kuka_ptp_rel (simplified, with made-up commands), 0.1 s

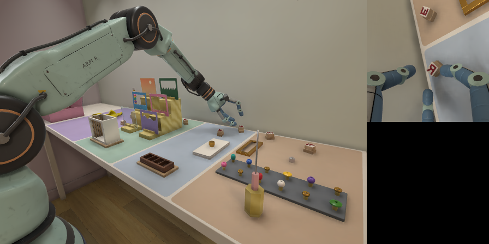R joints -8 45 68 121 -48 102, 702 -58 63, 42 -57 -71, -39 59 -71, 44, tips 0 -30 146, 26 15 147, -26 15 146. Torso joints 156. Base. Camera -43 -415 301, 71 64 -29, 65 -76 -6

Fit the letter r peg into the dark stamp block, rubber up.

PTP_REL {A1 -0.03, A2 0.11, A3 -0.12, A4 -0.04, A5 -0.11, A6 -0.07}
